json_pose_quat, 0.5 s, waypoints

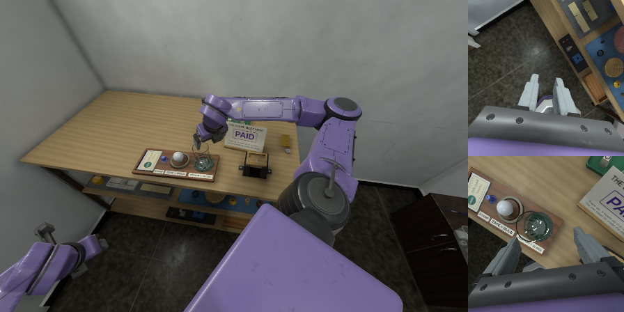R 467 -360 184, 38 -12 -92, -31 -95 -1, 93. L 484 119 91, 40 -9 -91, -23 -97 0, 28. Base. Head -51 50. Camera 99 -59 653, 40 -49 -77, -78 -63 0
{"right": {"position": [0.467, -0.360, 0.184], "rotation": [0.028, 0.967, -0.153, 0.203], "gripper": 0.093}, "left": {"position": [0.484, 0.119, 0.091], "rotation": [0.023, 0.971, -0.115, 0.207], "gripper": 0.028}, "base": [0.000, 0.000, 0.000], "head": [-0.888, 0.881]}

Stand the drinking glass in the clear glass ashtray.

{"right": {"position": [0.372, -0.435, 0.204], "rotation": [0.043, 0.948, -0.279, 0.146]}, "left": {"position": [0.484, 0.118, 0.091]}}
